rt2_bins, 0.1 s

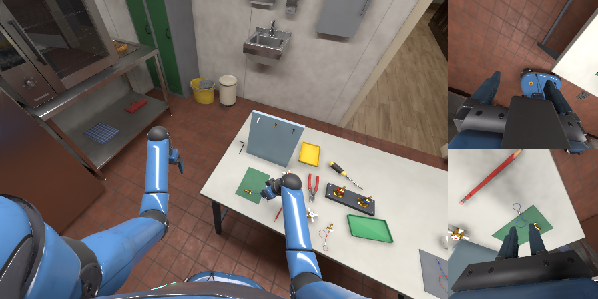R 526 -125 87, 26 24 -94, -66 75 1, 25. L 545 330 162, 0 0 -100, 0 -100 0, 94. Base. Camera 105 11 895, 62 10 -78, 15 -99 0

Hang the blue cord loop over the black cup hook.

0 131 129 120 135 121 146 190 128 128 128 128 128 128 0 128 128 128
